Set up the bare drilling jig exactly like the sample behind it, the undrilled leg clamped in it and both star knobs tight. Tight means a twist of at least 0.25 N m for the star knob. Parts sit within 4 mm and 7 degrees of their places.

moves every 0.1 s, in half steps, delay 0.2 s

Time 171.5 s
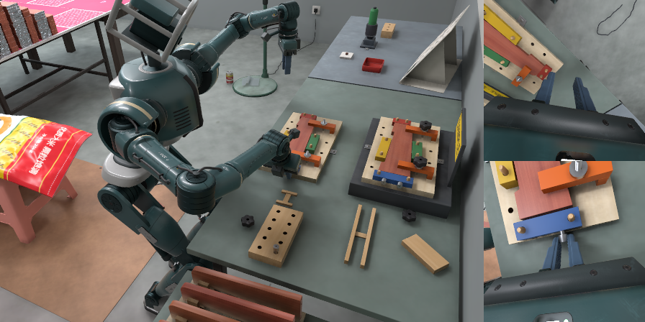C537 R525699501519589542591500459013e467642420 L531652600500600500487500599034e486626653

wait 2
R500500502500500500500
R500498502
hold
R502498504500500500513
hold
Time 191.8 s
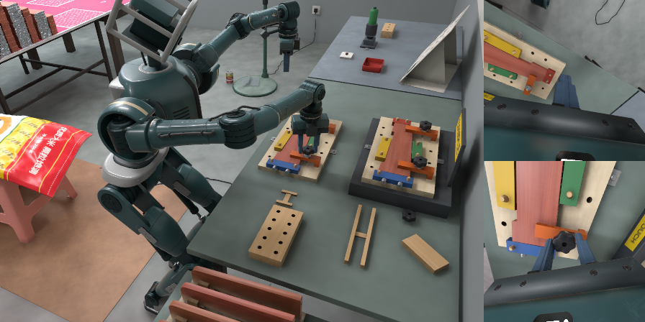C537 R544687516500600499600500494038e490629464 L531651600500600500513500599000e487627653

R502500498500614500500
R502500498500614500500
R502500498500612500500
R502500498500612500500
R502500498500614500500
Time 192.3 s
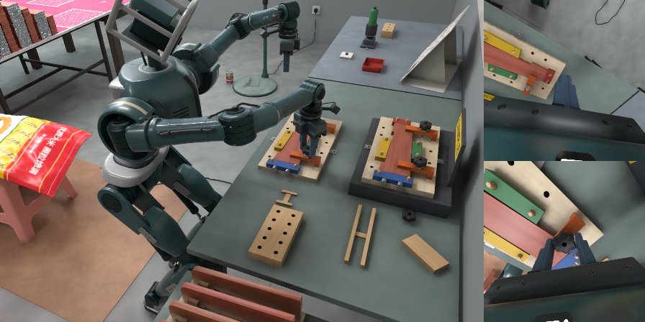C537 R544687516500600498543499410038e490628465 L531652600500600500513500599000e487627653

R502500498502614500500
R502500498502612500500
R502500498500612500500
R502500498500614500500
R502500498500614500500
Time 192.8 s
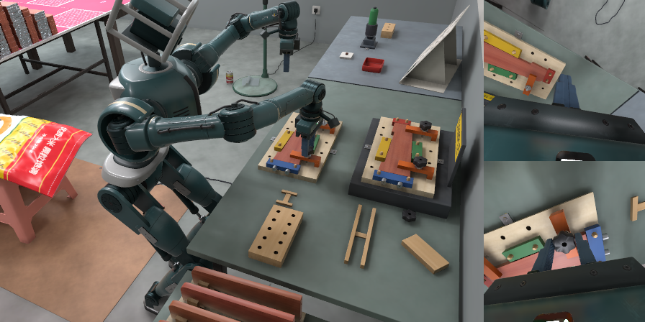C537 R544687516499600499442499419038e490626466 L531652600500600500513500599000e487627653

R502500498500612500500
R500500498500608500500
R500500498500592500500
R500500498500568500500
R500500498500538500500
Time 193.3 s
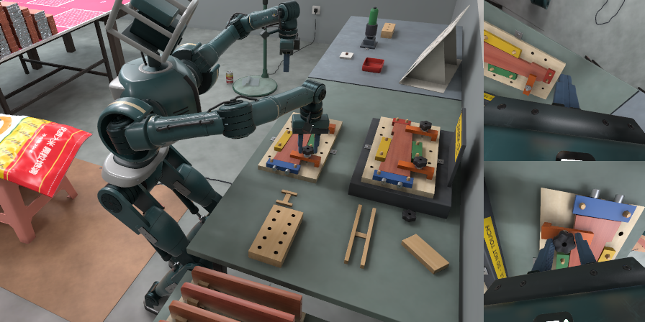C537 R544687516499600499401499512038e489623467 L531652600500600500513500599000e487627653

hold
hold
R502500498500472498510
R502500498500442498509
R500500498500414498500
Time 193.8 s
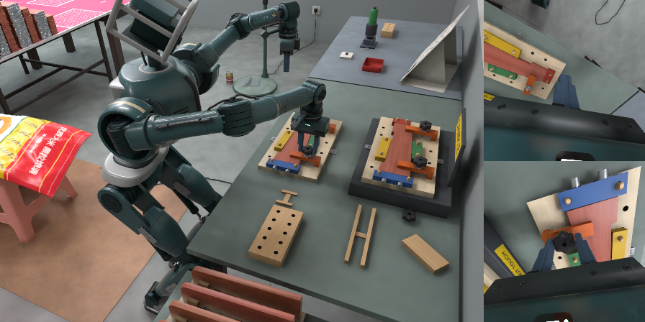C537 R544687516499600499410499543038e489622467 L531652600500600500513500599000e487627653

R500498502500392500500
R500498502500384500500
R500500502500384498500
R500500500500384498500
R500500500500384500500
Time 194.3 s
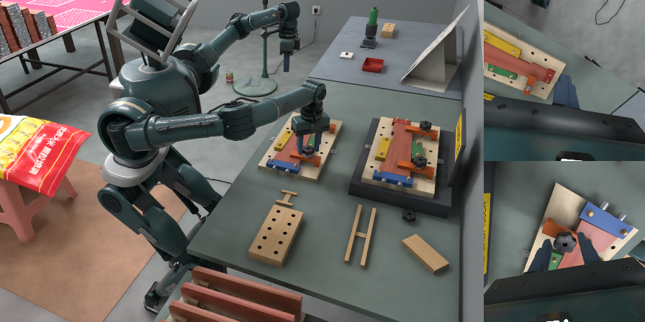C537 R544687516500600499408499462047e489625466 L531652600500600500513500599000e487627653

R500500500498384500500
R500500500500384500500
R500500500500384500500
R500500498500384498500
R500500500500384500500
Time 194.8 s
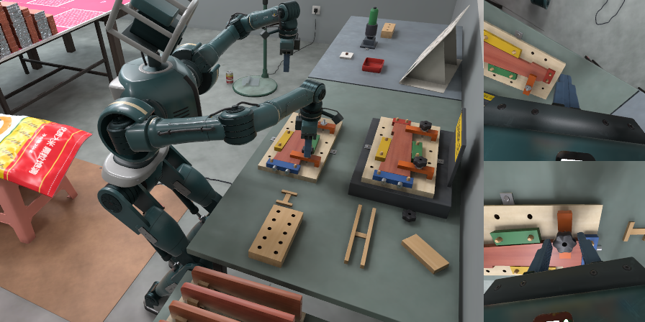C537 R544687516500600499493499400047e490627465 L531652600500600500513500599000e487627653

R500500500500384500500
R500500502500382500500
R500500500500382500500e500502500
R500500500500384500500
R500500500500384498500
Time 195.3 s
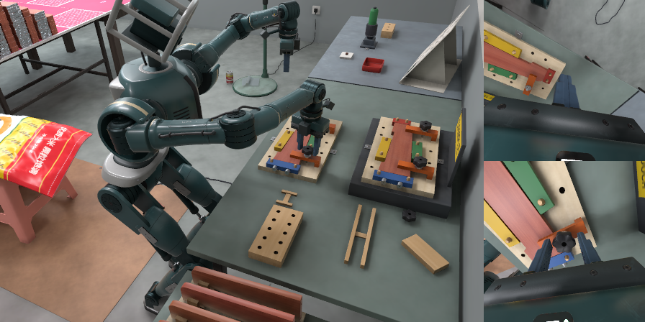C537 R544687516500600499586500449047e490630465 L531652600500600500513500599000e487627653

R500500500500384498500
R500500500500384500500
R500500500498384500500
R500502500498384500500
R500500500500384500500
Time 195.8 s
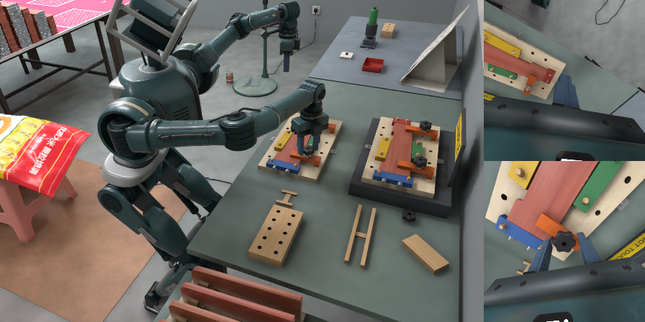C537 R544687516500600499584500555047e490631464 L531652600500600500513500599000e487627653

R500500500500384500500
R500500500500384500500
R500500500500386500500
R500500500500406500500
R500500500500434500460
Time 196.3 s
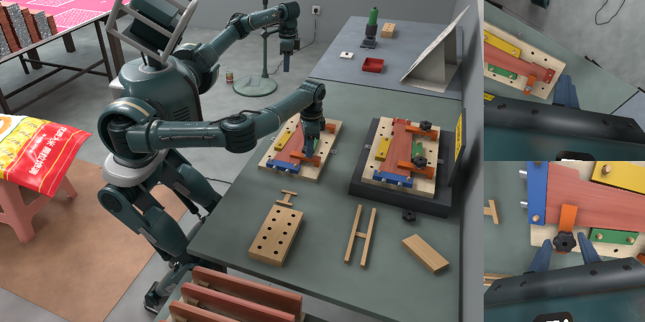C537 R544687516500600499489501599047e490632464 L531652600500600500513500599000e487627653

R500500500500486500460
R500500500500540500460
R502500498500578500500
R502500500500600500500
R502500500500608500500
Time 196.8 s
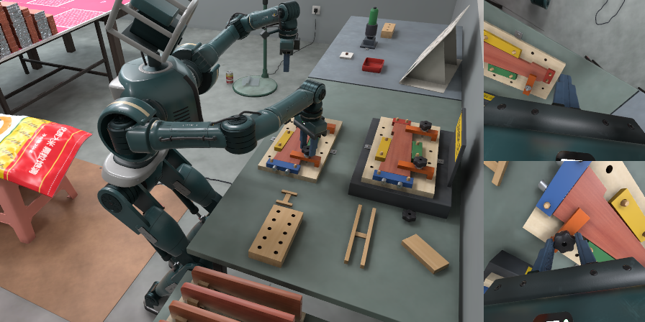C537 R544687516500600500455500589038e490633464 L531652600500600500513500599000e487627653

R500500500500610500500
R500500500500610500500e498486500
R500500500500610500500
R502500500500608502500
R502500500500608502500
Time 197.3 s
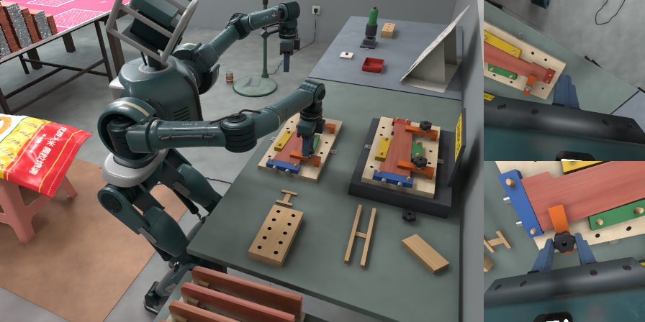C537 R544687516500600499551501586038e490631464 L531652600500600500513500599000e487627653

R502500500500610500500
R502500500500610500500
R502500500500610500500
R502500500500608500500
R502500500500608500500
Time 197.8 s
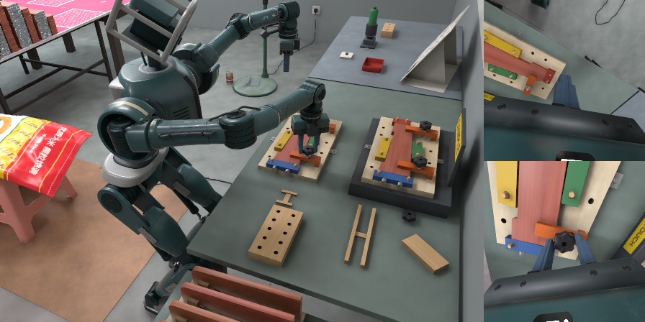C537 R544687516500600499600500500038e490630465 L531651600500600500513500599000e487627653

R502500500500610500500
R502500500500610500500
R502500500500608500500
R502500500502608500500
R502500500502610500500
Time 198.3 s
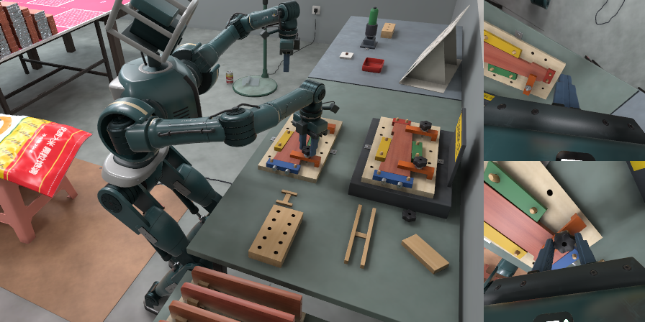C537 R544687516500600499551499414038e490628465 L531652600500600500513500599000e487627653

R502500500500610500500
R502500500500610500500
R502500500502610500500
R502500500502608500500
R502500500500608500500
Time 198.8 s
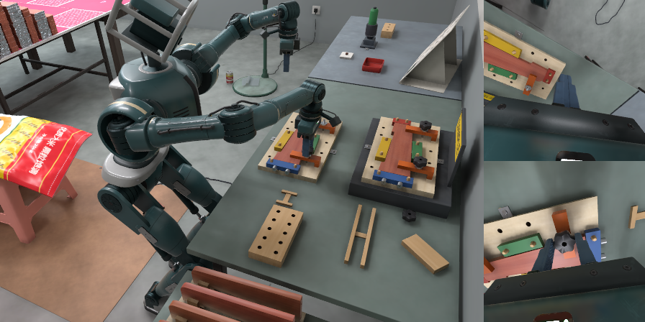C537 R544687516500600499451499413038e490626466 L531652600500600500513500599000e487627653

R502500500500610500500
R502500500500610498500
R502500500500606498500
R502500500500588500500
R502500500500564500500
